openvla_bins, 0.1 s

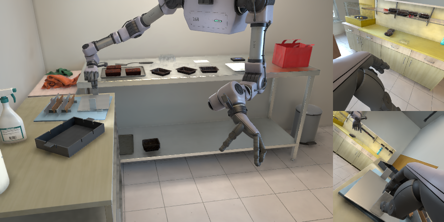R -414 -142 1582, 8 100 -5, 15 -6 -99, 12, tips 15 33 124, 22 60 125, 5 60 125, -11 40 66, -27 38 59. L 235 141 874, -40 91 -14, -83 -29 47, 96, tips 15 12 123, 26 -105 124, 5 -106 125, -16 -106 122, -40 -102 103. Base. Camera 595, 0 -91 -42

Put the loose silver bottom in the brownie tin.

128 128 128 128 128 128 14 128 128 128 128 126 128 128 127 128 128 128 128 128 128 128 128 128 128 128 128 128 255 128 128 128 128 128 128 128 128 128 128 128 128 128 128 128 128 128 128
